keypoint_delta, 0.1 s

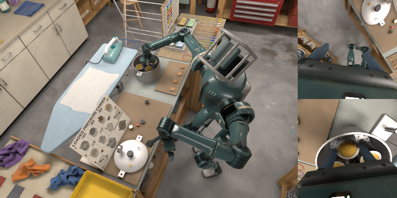R -138 1281 1290, -1 100 1, -96 0 -28, 70. L -14 986 443, 0 100 1, -23 0 97, 110. Base. Camera 1409, -9 79 60, 99 11 0

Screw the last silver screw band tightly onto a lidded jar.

R500503500495500459508500543 L499500501501500500501500500 B500500500
